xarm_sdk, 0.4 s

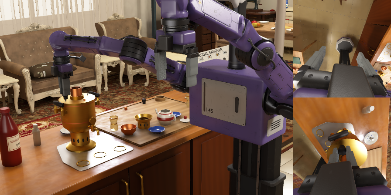R 428 -585 1200, 0 1 -100, -17 -99 -1, 24. L 560 170 1409, 0 0 -100, 0 -100 0, 94. Base. Camera 1333 890 1684, -65 -70 -29, -73 69 -3
right.set_servo_cartesian([427.9, -584.7, 1199.8, -179.7, 0.3, -9.9])
right.set_gripper_position(220)
left.set_servo_cartesian([560.5, 169.7, 1409.2, -179.9, -0.1, 0.0])
left.set_gripper_position(850)
base.move(0.0, 0.0, 0.0)

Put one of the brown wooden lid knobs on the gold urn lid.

right.set_servo_cartesian([428.4, -584.8, 1189.0, -179.7, 0.2, -9.9])
right.set_gripper_position(0)
left.set_servo_cartesian([560.5, 169.7, 1409.2, -180.0, -0.1, 0.0])
base.move(0.1, 0.0, 0.0)
